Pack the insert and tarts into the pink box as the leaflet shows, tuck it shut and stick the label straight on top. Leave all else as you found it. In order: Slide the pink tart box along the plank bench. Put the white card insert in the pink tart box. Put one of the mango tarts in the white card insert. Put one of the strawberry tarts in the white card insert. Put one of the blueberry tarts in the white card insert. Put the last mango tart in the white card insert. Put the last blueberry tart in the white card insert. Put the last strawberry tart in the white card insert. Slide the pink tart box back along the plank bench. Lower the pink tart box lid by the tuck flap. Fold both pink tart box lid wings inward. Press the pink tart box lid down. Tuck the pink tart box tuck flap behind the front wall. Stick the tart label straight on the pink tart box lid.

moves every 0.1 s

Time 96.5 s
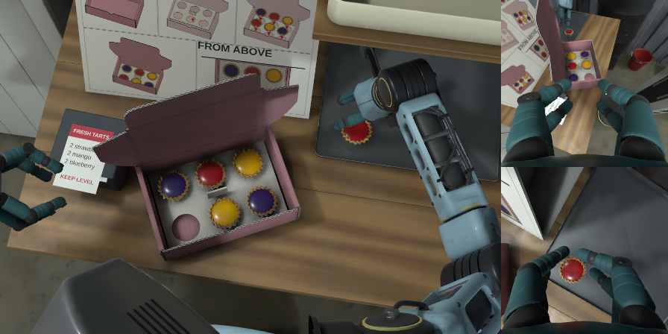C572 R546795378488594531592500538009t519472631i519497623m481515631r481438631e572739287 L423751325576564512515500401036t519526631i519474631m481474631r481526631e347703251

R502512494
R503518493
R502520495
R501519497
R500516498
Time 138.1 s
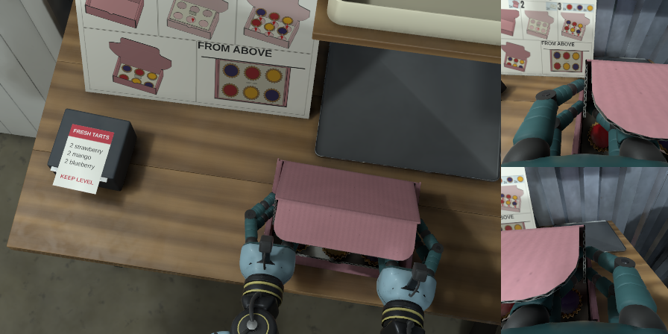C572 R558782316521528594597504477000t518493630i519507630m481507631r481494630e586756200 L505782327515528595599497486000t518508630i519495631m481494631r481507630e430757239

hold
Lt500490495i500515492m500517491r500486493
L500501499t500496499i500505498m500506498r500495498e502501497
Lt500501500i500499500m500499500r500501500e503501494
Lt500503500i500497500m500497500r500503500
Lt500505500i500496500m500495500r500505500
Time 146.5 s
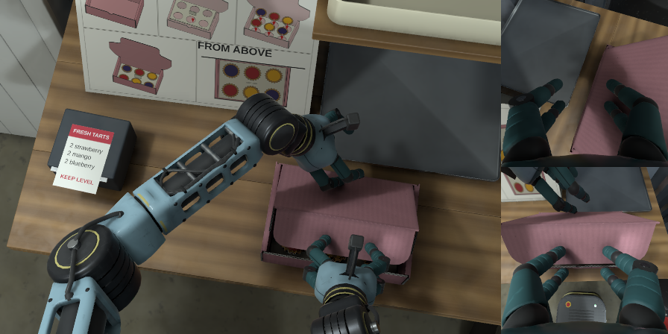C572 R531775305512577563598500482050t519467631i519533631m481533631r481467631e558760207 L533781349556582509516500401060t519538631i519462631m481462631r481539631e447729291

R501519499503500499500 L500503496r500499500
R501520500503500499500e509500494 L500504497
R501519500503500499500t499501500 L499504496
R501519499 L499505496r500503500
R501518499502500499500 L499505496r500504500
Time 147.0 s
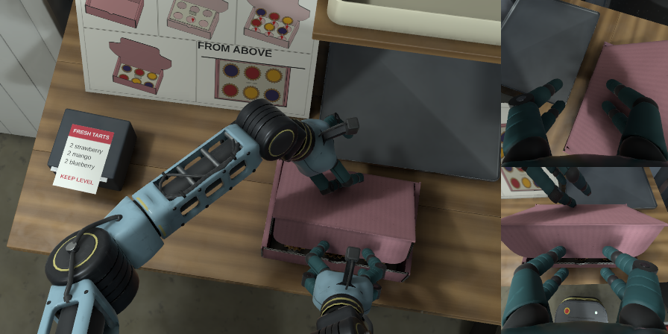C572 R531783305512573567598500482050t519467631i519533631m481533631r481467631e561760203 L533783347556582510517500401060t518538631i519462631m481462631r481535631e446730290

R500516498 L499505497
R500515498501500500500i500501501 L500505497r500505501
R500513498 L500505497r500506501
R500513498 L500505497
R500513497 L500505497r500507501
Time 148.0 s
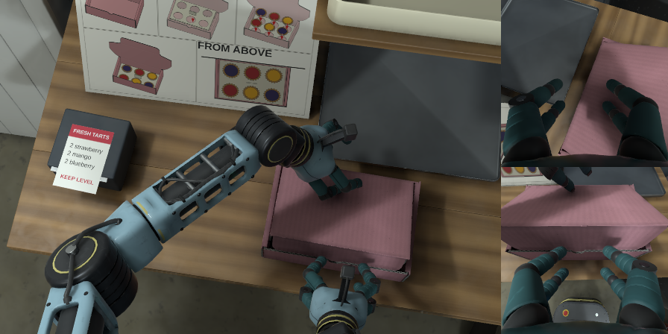C572 R530793301513572568598500482050t518468631i519534631m481533631r481467631e562760197 L532786346556582509517500401060t519538631i519462631m481462631r481536631e445731289

R498492486e503499492 L500505497r500508501
R498494490 L500504497r500508501
Lr500509501
hold
hold
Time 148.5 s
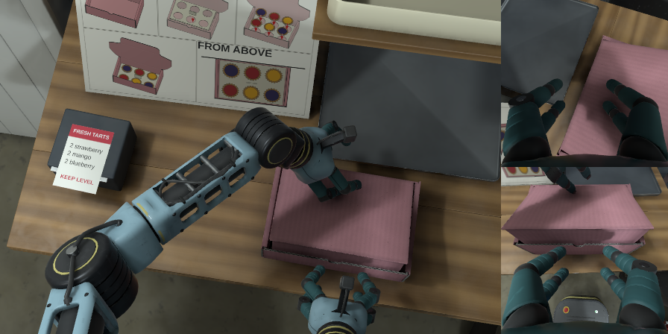C572 R529791297512572568598500482051t518467631i519534631m481533631r481467631e563760195 L532787346556582509517500401060t519538631i519462631m481462631r481537631e445731289

Lr500509500
Lr500509500
R501500499 Lr500510500
R501500500
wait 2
R500500499
hold
Lr500511500
L501504497
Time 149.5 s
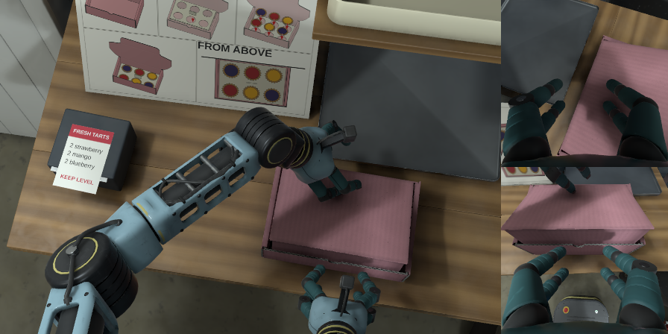C572 R530791297513572568598500482051t518467631i519534631m481533631r481467631e563760195 L532787346556582509517500401060t519538631i519462631m481462631r481537631e445731289

L502506496
L502508496501501500500
L502507497
L501507497
L501507498r500508500
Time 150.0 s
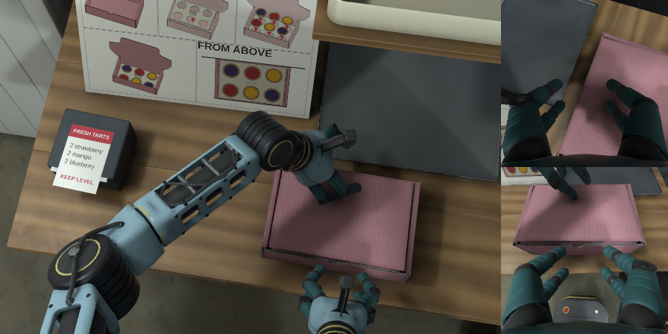C572 R530791297513572568598500482051t518467631i519534631m481533631r481467631e563760195 L532789345557582509516500401060t519538631i519462631m481462631r481541631e446732288

L501507498r500507500
L501506498r500505500
Lr500504500
L501504498r500503500
Lr500502500
Lr500502501
Lr500501501
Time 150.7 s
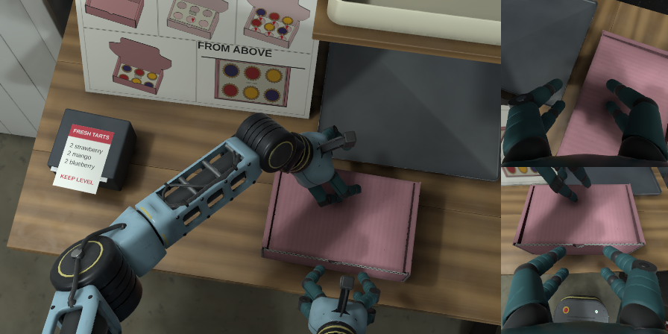C572 R530791297513572568598500482051t518467631i519534631m481533631r481467631e563760195 L532790345557582509516500401060t519538631i519462631m481462631r481541631e447732288

Lr500501501
Lr500500501
hold
R501494500t500512500i500488500m500488500r500512500 L500499499t500488500i500512500m500512500r500489501
R501485500 L500490499r500488500
R506478503500496500500t500512500i500487500m500488500r500512500 L492481498503500502500t500488500i500512500m500512500
R513477509499488499500t500513500i500487500m500487500r500512500 L478475495505501504500i500505500m500506500r500488500e470491502
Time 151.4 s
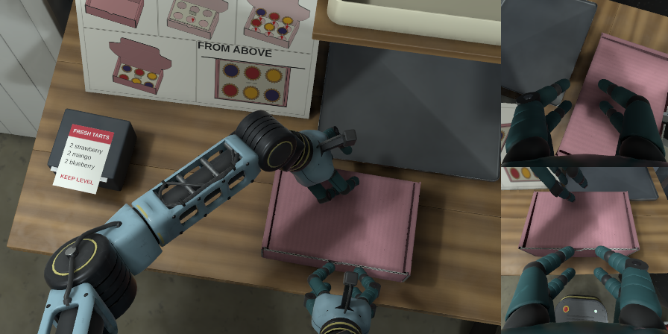C572 R531786298511573568599500485025t518480631i519521632m481521631r481479631e563760195 L531787345555583510516501401036t519525631i519473631m481473632r481530631e445732288

R523482515498479498500t500504499i500494498m500495499r500504499 L461478492507502506500t500496500i500506500m500505500r500495500e457490499
R530487522497471498500t500514494i500478491m500479491r500521492 L448486490509503508500i500504500r500495500
R535490526497467498500t500503500i500495500m500496500r500504500e562490531 L442493489510503510500t500497499i500504499m500505499r500496499
R538490529496464498500 L439497488510503511500t500499500i500501500m500501500r500496500
R540490530496463498500t500503500i500495499m500495499r500505499 L439498488509503511500
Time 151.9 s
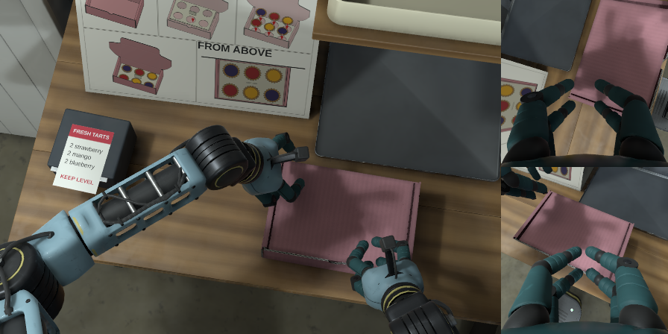C572 R544781308483576562595497531005t518489631i519510630m481510630r481489630e585757206 L507782341545587521511518402028t519522631i519478631m481478631r481523631e423728285

R541490530495462499500t500517491i500476486m500475486r500525486 L438498488509504510500r500499500
R541489530496463499500t500499500i500503501m500503501r500498501 L438498488510504510500
R540489530496464499500t500495502m500507503r500494503 L437498488510504511500
R537490528496466499500t500495503i500508503m500507503r500493503 L437498488510503511500
R533491525496470499500 L437498488510503511500
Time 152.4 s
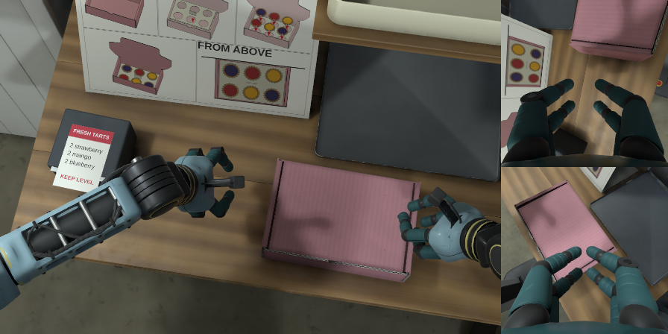C572 R561778321456581539564498577007t518488631i519511631m481511631r481489631e603745224 L479781337532588534502535406029t519522631i519477631m481478631r481522631e402720275

R526493520497476499500i500502501r500499501 L438498488510503511500
R518494514498482499500 L438497488510503510500
R512496509499488500500 L438497488510503510500
R508497505500492500500 L438498488510503511500
L438500490509503511500
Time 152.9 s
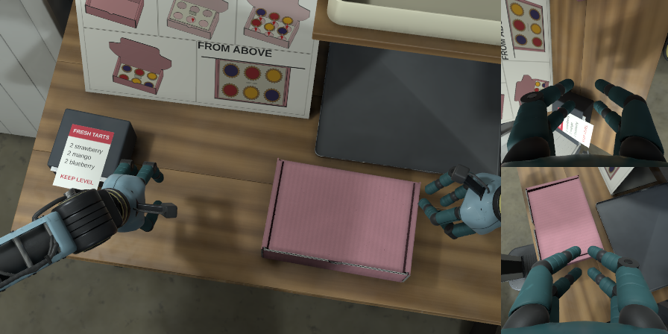C572 R568775326448582526545500590009t518488632i519512631m481512631r481488631e604738236 L451780333521586547491549413028t519522631i519477631m481478631r481522631e388705261

R502499500500498499500 L438503493509503510500
L440508500508503508500
L443513506506502506500
L450515510505501505500
L460514510503501504500
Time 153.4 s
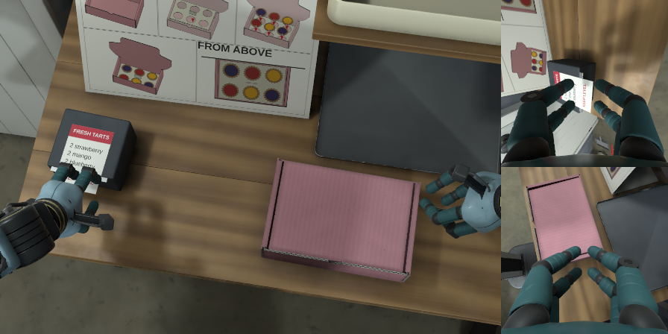C572 R568775326449582525544500590009t518488632i519512631m481512631r481488631e604738236 L425785336514582555483557420028t519522631i519477631m481478631r481522631e383694254

L473511508502500503500
hold
L496501501
hold
L500499499
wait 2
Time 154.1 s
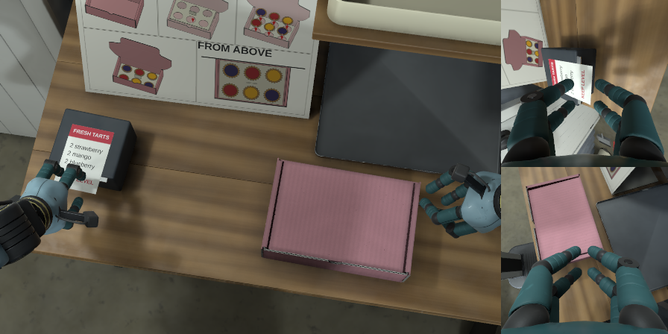C572 R568775326449582525544500590009t518488632i519512631m481512631r481488631e604738236 L420787338512582556482557420028t519522631i519477631m481478631r481522631e383695254

L501504502
L501510504
L502513506
L502513506
L503509507
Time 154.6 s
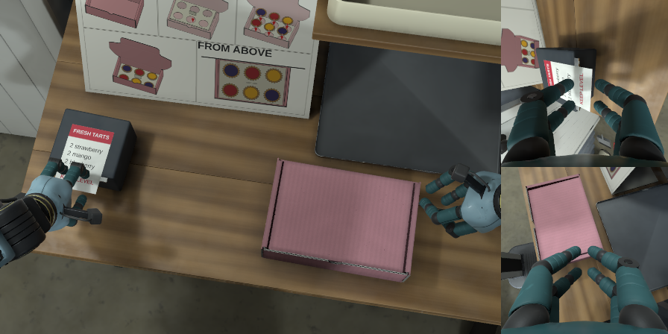C572 R568775326449582525544500590009t518488632i519512631m481512631r481488631e604738236 L420792340512582556482557420028t519522631i519477631m481478631r481522631e384699256

L503506508
L503501510
L503498509
L502493505
L501489501
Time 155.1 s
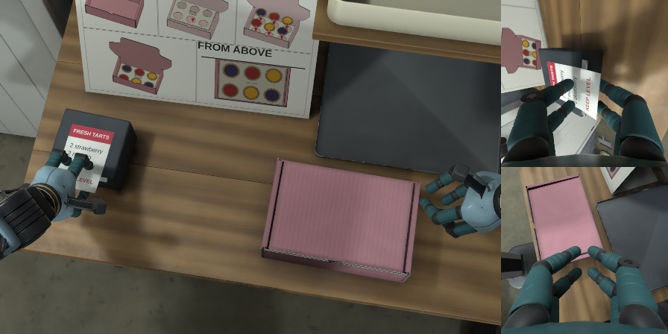C572 R568776326449582525544500590009t518488632i519512631m481512631r481488631e604738236 L421792344512582556482557420028t519522631i519477631m481478631r481522631e386703258

L500486498
L500486498
L501490498
hold
hold
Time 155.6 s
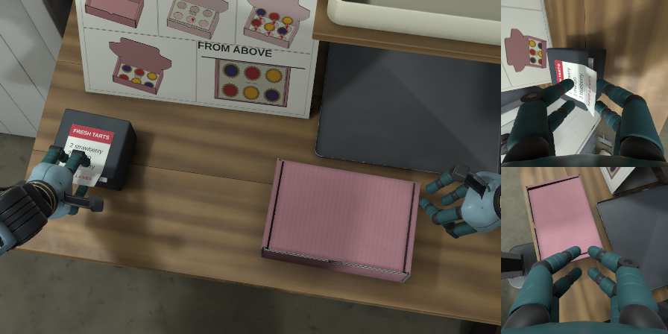C572 R568775326449582525544500590009t518488632i519512631m481512631r481488631e604738236 L421788344512582556482557420028t519522631i519477631m481478631r481522631e385700256

L500499499
hold
Lt500495500i500504500m500503500r500497500
Lt500496501i500503501m500503501r500497501
Lt500496501
Lt500495501i500503501m500503501r500497501
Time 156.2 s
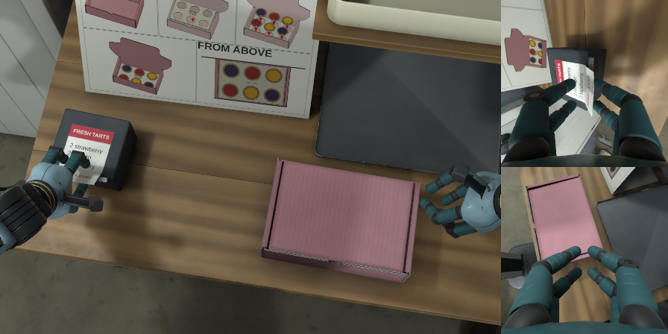C572 R568775326449582525544500590009t518488632i519512631m481512631r481488631e604738236 L421788344512582556482557420022t518518632i519480632m481480632r481520632e385700256

Lt500493499i500504500m500504500r500497500
Lt500492499i500505500m500505500r500496500
Lt500492498i500505499m500505499r500496499
Lt500495499i500505499m500505499r500496499
Li500505499m500505499r500496500
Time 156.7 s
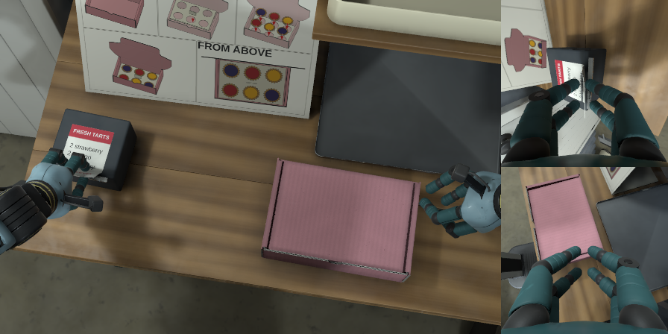C572 R568775326449582525544500590009t518488632i519512631m481512631r481488631e604738236 L421788344512582556482557420005t518508631i519486632m481486632r481515631e385700256

Li500505499m500505499r500496500
Li500505499m500505499r500496500
Li500505499m500505499r500495499
Lr500495499
Lr500496499
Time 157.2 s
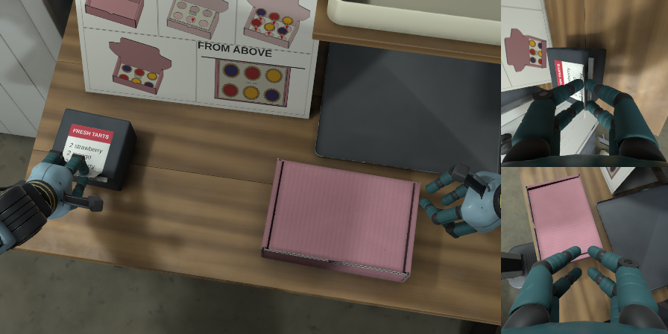C572 R568775326449582525544500590009t518488632i519512631m481512631r481488631e604738236 L421788344512582556482557420000t518507631i519492631m481493631r481509631e385700256

Li500504498
Lt500498499i500505498m500502499
Li500506497m500503498
Lt500497499i500506498
Lm500504498r500497499
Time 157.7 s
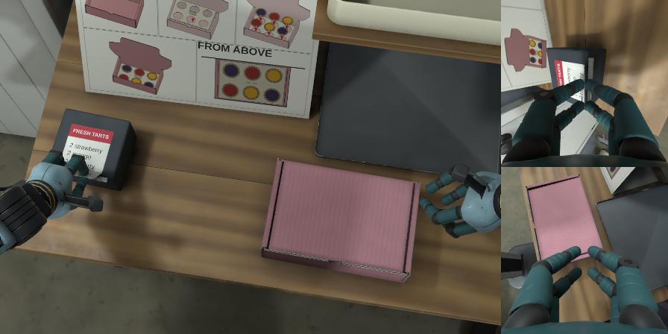C572 R568775326449582525544500590009t518488632i519512631m481512631r481488631e604738236 L421788344512582556482557420000t518507631i519493630m481493630r481508631e385700256

L501498499t500496499r500496499
L501492501m500504499r500495498
L502484505t501496498i500506497m500505499r500493497
L503476509r500493496
L504470512m500506498r500492495
